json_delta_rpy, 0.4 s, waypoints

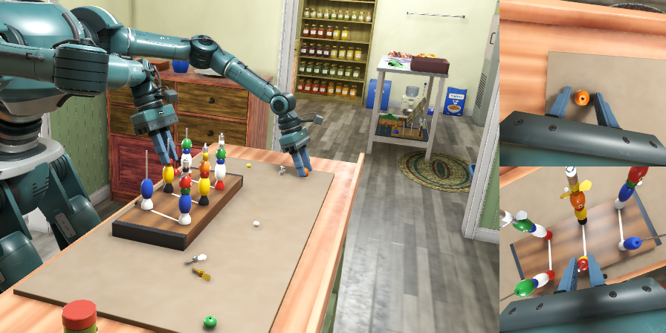R 389 4 133, 42 -8 -91, -17 -99 0, 20. L 660 367 29, 42 -7 -91, -17 -99 0, 44. Base. Camera 877 -997 508, -26 91 -33, 95 29 6

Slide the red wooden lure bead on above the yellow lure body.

{"right": {"position": {"x": 0.3, "y": -0.1, "z": -1.1}, "grip": 0.34}, "left": {"position": {"x": 0.3, "y": -0.5, "z": -0.5}, "grip": 0.03}}
